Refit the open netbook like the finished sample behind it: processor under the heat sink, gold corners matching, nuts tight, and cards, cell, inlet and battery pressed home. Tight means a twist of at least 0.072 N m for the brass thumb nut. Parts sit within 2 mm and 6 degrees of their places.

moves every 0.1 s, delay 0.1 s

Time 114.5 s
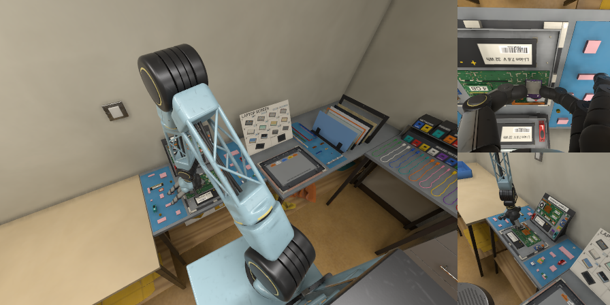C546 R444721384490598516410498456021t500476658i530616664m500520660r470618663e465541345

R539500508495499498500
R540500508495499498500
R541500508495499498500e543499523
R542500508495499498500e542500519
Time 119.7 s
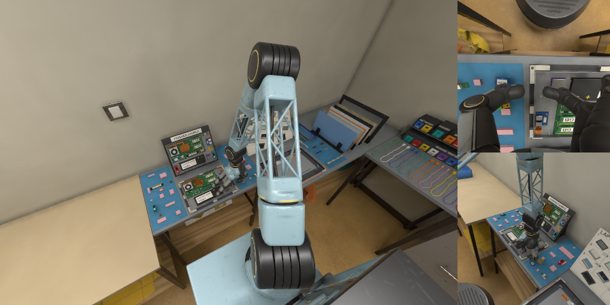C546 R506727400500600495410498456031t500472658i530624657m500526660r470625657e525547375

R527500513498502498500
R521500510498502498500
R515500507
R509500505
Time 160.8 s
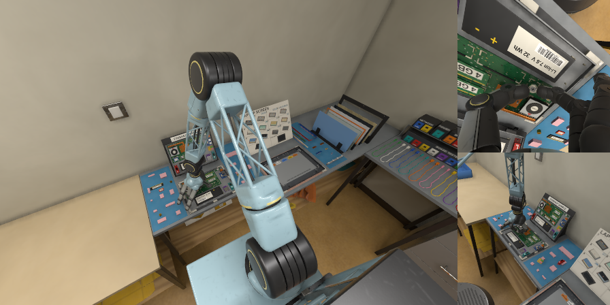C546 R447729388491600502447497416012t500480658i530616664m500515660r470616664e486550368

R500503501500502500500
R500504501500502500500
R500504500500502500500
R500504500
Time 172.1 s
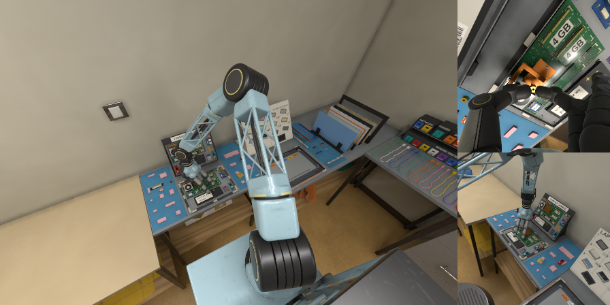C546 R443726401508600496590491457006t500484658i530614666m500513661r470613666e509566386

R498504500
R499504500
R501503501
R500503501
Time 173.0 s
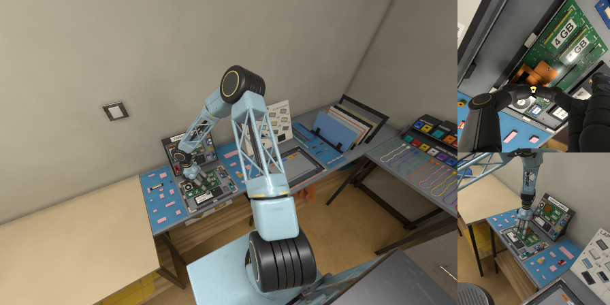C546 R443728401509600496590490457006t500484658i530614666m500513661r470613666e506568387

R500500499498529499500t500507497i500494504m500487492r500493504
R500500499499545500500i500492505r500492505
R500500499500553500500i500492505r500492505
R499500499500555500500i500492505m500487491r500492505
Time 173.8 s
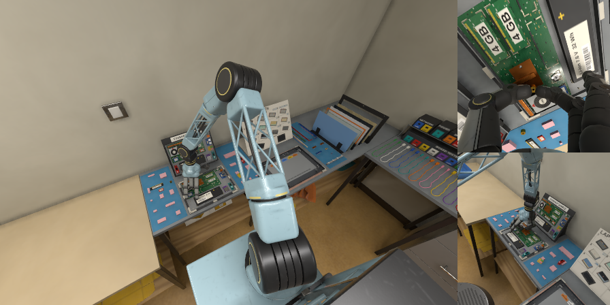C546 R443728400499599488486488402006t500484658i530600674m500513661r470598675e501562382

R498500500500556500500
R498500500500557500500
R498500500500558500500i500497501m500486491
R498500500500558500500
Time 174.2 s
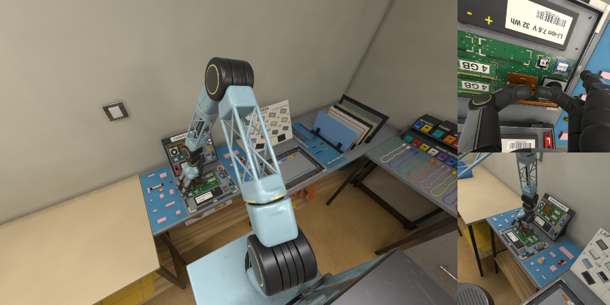C546 R443728400490599493416488446006t500484658i530597675m500513661r470595676e493556376

R498500500500545500500
R499500500500521500500
hold
hold
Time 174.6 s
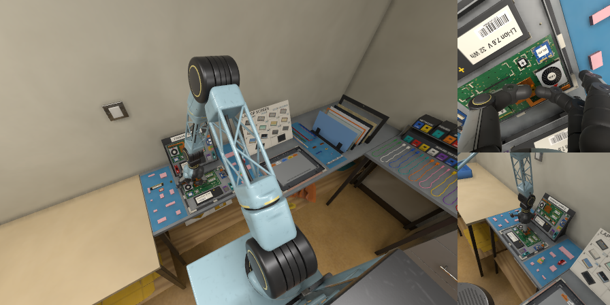C546 R443728401488599500401488507005t500484658i530595676m500512661r470595676e484552370

R499501501500498500500t500505498m500490494
R500501501500497500500t500502499m500496498
R500501501500494500500t500499500m500501500
R500501501500488500500
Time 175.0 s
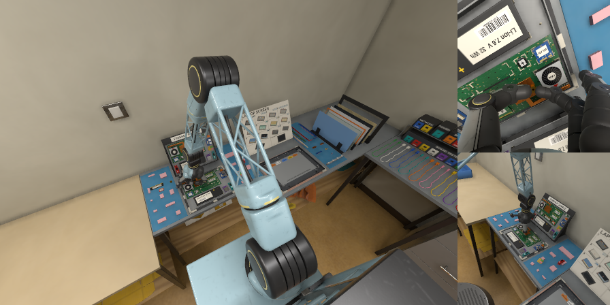C546 R443728401489599500401489505006t500484658i530595676m500513661r470595676e484553370

R500501501500469500500t500499500m500502500
R500500500500451500500t500498500m500502500e523509517
R500500500500442500500t500496500m500504500
R500500499499441500500t500497500i500510495r500510495
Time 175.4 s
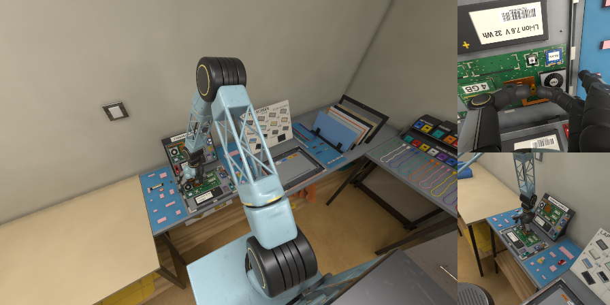C546 R442728401490599495408489463008t500483658i530595676m500514661r470595676e490555374

R501500500499443500500t500499500i500519489r500517491
R501500501500444500500i500520488r500517490
R500500500500445500500i500518488m500500499r500516489
R500500500499445500500t500501500i500511492r500513491
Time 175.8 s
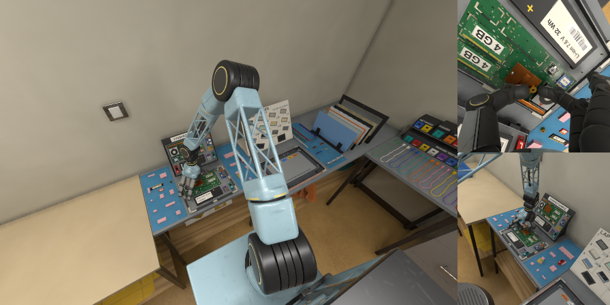C546 R443728400497599488471488405014t500480658i530611667m500517661r470609668e500561382

R500500500499445500500i500508494r500509493e509513509
R500501500500445500500i500505496r500506495
R500500500500445500500
R501500500500446500500r500505496
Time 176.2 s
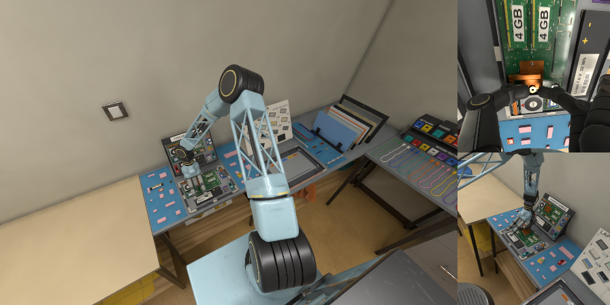C546 R443728400507599489552487415013t500481658i530624658m500517660r470620661e505567386

R500500500500459500500
R499500499500481500500
Rr500501499
hold
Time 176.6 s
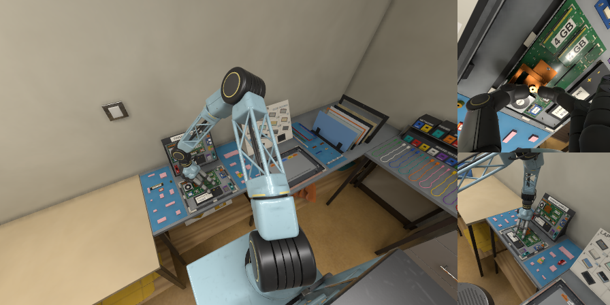C546 R443728401511599494590487459013t500481658i530625657m500517660r470624657e507569388

hold
R500500500500502500500t500504500m500497500
R500499500t500505500m500495500
R500499500500502500500t500500499m500495500
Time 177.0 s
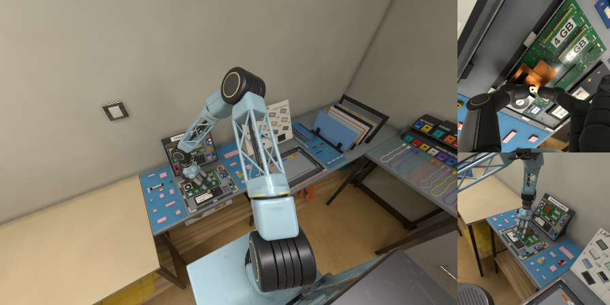C546 R443728401511599494590487458012t500482658i530625657m500516660r470624657e507569388

R500500499500503500500t500499499m500495500
R500500499500505500500t500500499m500499500
R500500500500509500500t500504498i500499501m500496497r500498501
R500500500500526500500t500506497i500495504m500492495r500494505
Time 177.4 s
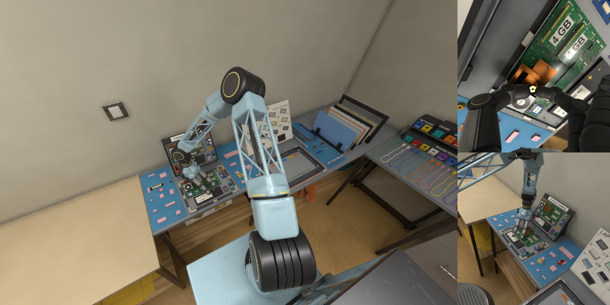C546 R443728400511599493587487453007t500482658i530625657m500512661r470624657e507569388

R500500500500544500500t500508496i500491507m500489493r500493506
R500500500500553500500i500492506r500492506
R500500500500555500500i500492506r500492506
R500500500500556500500i500492505r500492506
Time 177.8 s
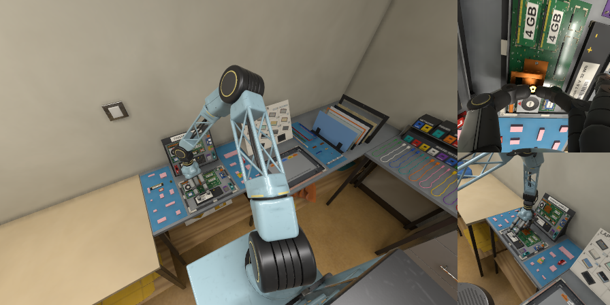C546 R443728400506599489548487413007t500483658i530617663m500512660r470617663e505567386

R500499500500556500500i500492505r500492505
R500500500500555500500i500492505m500488493r500492505
R500500500500555499500i500492505r500492505
R500500499500556499500i500492505r500492505
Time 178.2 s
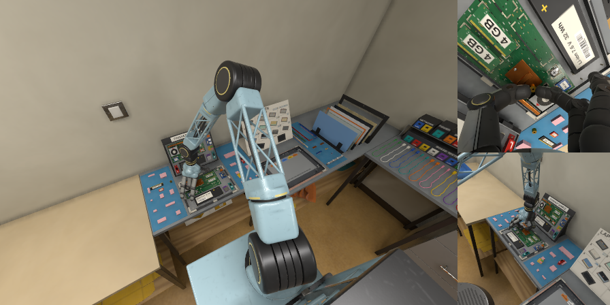C546 R442728400496599488466487407007t500483658i530608669m500513660r470607670e501561382

R500500499500557500500i500491504r500492504
R500500499500558500500
R499500499500558500500i500494502
R499500500500544499500r500497501
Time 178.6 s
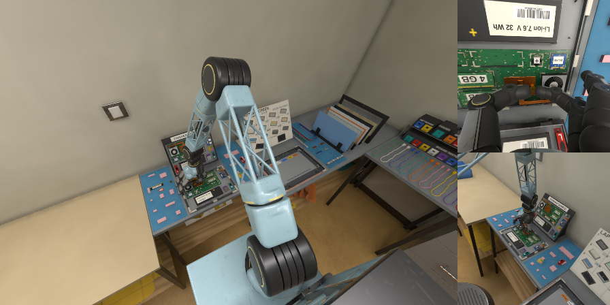C546 R442728401489599495407488467007t500483658i530597675m500513660r470598675e491555374

R499500500500521499500
R500500500500505500500
hold
hold
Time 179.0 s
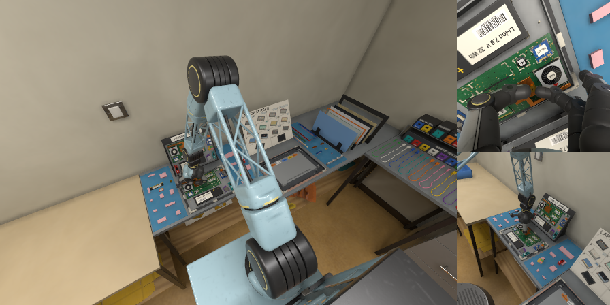C546 R443728401489599500401489508007t500483658i530595676m500513660r470595676e484552369

R500500500500498500500t500504498m500494497
R500500500500496500500t500500499m500499500
R500500500500494500500t500499500m500501500
R500500500500489500500
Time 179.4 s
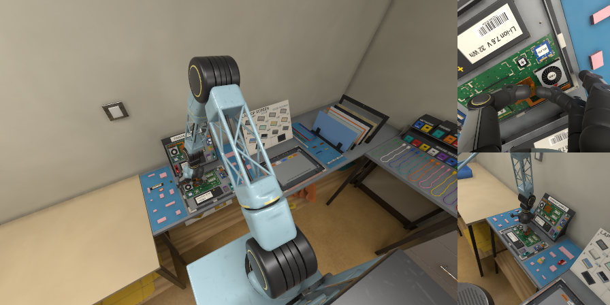C546 R443728401489599500401489504007t500483658i530594676m500513661r470595676e485553370

R500500500500470500500t500498500m500502500
R500500500500452500500i500502499m500503500r500502499e524509517
R501500500500443500500t500497500i500507497m500504500r500507497
R500500499499442500500t500499500i500515492r500518490
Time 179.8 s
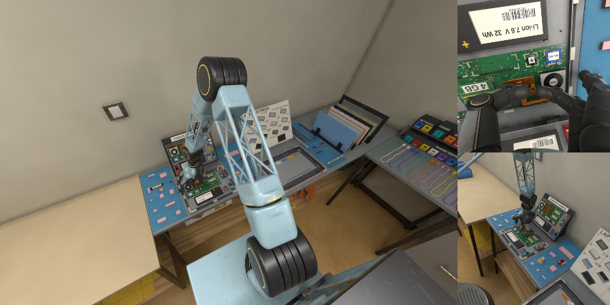C546 R442728401490599495408489462010t500481658i530595676m500514661r470595676e491555374

R500500501499443500500i500521488r500520488
R501501501500444500500t500501500i500516490r500517488
R500500500500444500500i500512492r500513491e514514513
R500500500499445500500i500509493m500500499r500508493
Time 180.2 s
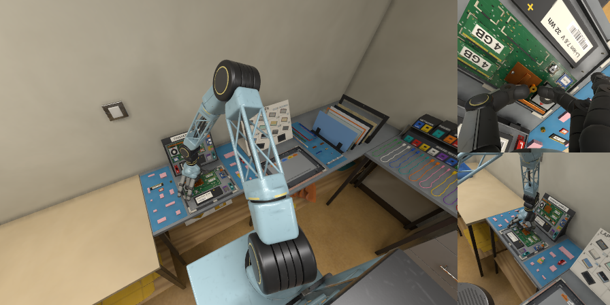C546 R443728400497599488471488405014t500480658i530615665m500517661r470615664e501561382

R500500500499445500500i500507494r500505496
R500501499500445500500r500503498
R500500500500446500500
R500500500500447500500
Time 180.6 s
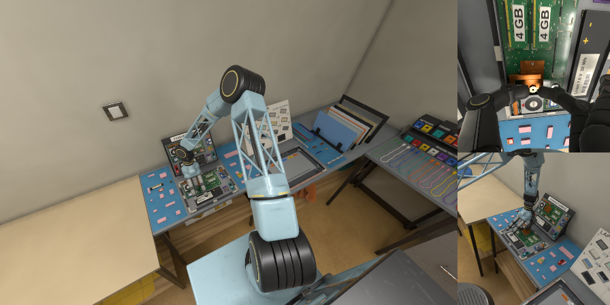C546 R443728400507599489552487416013t500481658i530623658m500517660r470624657e506568387

R501500500500459500500
R500500499500481500500i500501500
R499500499500496500500
R500500500
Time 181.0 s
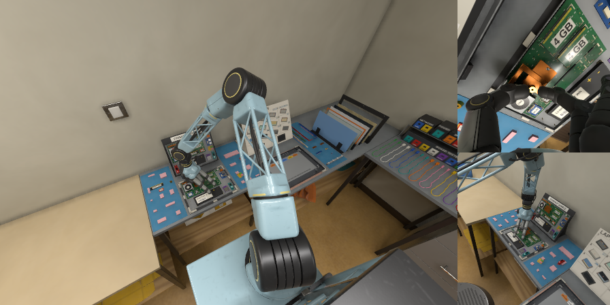C546 R443728400511599494590487458013t500481658i530625657m500517660r470625657e508570389

hold
Rt500503500m500497500
R500500500500502500500t500505500m500496500
Rm500496500
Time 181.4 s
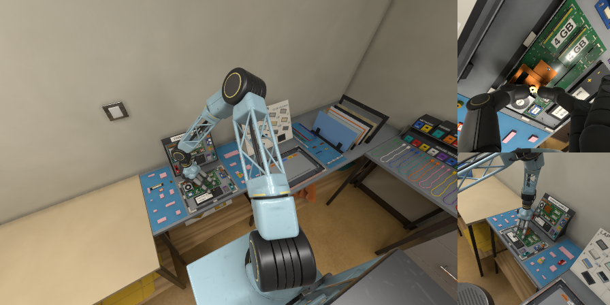C546 R443728400511599494590487458011t500482658i530625657m500516660r470625657e508570388

R500499500500502500500t500499500m500495500
R500500499500504500500m500496500
R500500499500506500500t500501499m500499499
R500500500500517500500t500505498i500497503m500495497r500498502
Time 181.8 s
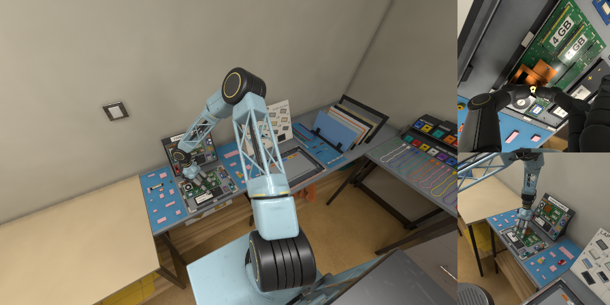C546 R443728400511599494588487453007t500482658i530625657m500512660r470625657e507570388

R500500500500536500500t500507496i500493506m500491494r500493506
R500500500500549500500t500507496i500492506m500489494r500491508
R500500500500554500500t500508496i500492506r500491507
R500500500500556500500i500492506r500491506
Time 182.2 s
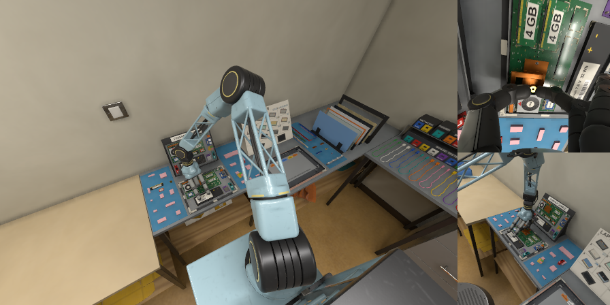C546 R443728400506599489548487413007t500483658i530617663m500513660r470618663e506568387

R500500500500556500500i500492505r500494505
R500500499500555500500i500492505
R500500499500555500500i500492505m500488493r500501500
R499500499500556499500i500492505r500499501
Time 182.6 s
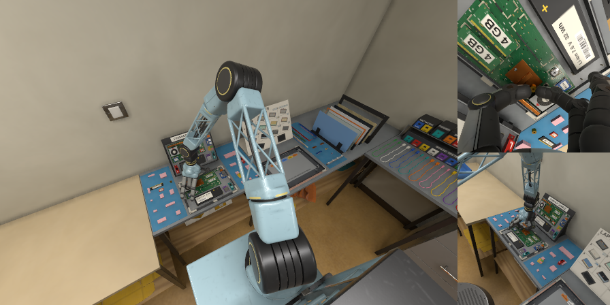C546 R442728400496599488466487407006t500483658i530608669m500513660r470608670e502562383

R499500499500557499500i500492505
R499500499500557500500i500492504r500499500
R499500499500558500500
R499500500500554500500r500499500
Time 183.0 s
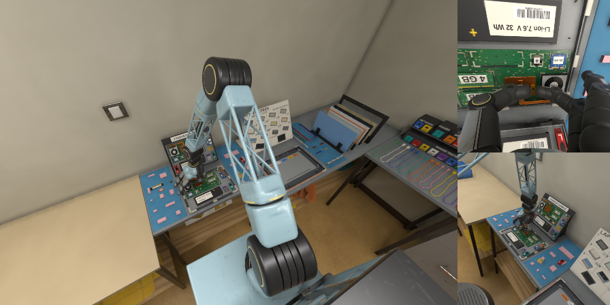C546 R442728400489599495407488466006t500483658i530598675m500513660r470607671e493556376

R499500500500533499500i500497501r500495503
R499500500500511499500r500493504
R499500500500501500500
hold
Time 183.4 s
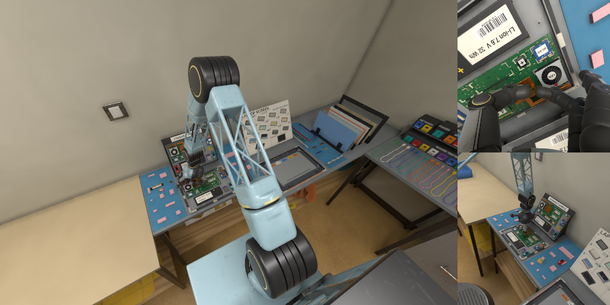C546 R443728401489599500401489508006t500483658i530595676m500513660r470602673e484553370

Rt500506497m500491495
R500500500500498500500t500502499m500497499r500501500
R500500500500496500500t500499500m500501500r500501499
R500500500500494500500
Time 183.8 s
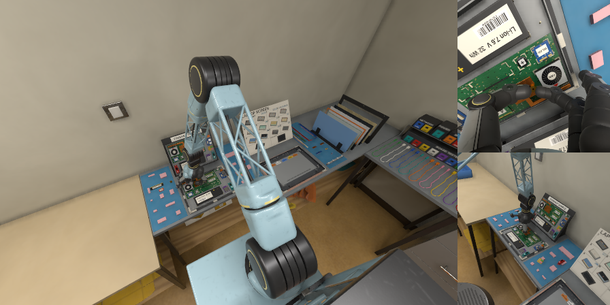C546 R443728401489599500401489506006t500483658i530595676m500513660r470601674e485553370

R500500500500489500500t500498500m500502500
R500500500500470500500m500502500e513505510
R500500500500451500500t500498500i500506497m500503500r500505498
R501500500500443500500i500516491r500513492
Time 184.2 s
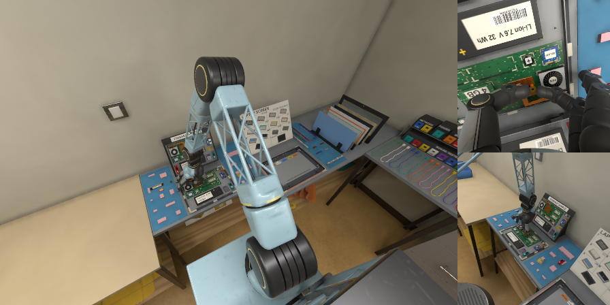C546 R442728401489599496405489472010t500482658i530595676m500515660r470601673e488554372

R501501500499442500500i500517491r500516489
R500500500499443500500i500516490r500515489
R500500500500444500500i500513490r500511491
R500500500500445500500i500512491r500507494
